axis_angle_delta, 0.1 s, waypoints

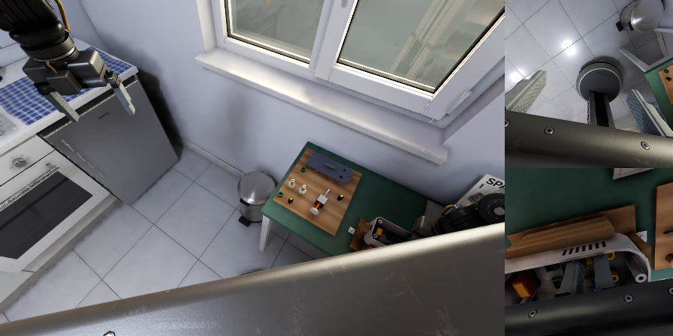R 192 -565 95, 0 0 -100, -70 -72 0, 14. L 531 252 481, 0 0 -100, 0 -100 0, 110. Base. Camera 119 -13 799, 54 -10 -84, -18 -98 0

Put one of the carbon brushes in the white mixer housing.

right position: 0.2 0.1 3.8
left position: 0.0 0.1 -0.1
base: 0.0 0.0 0.0
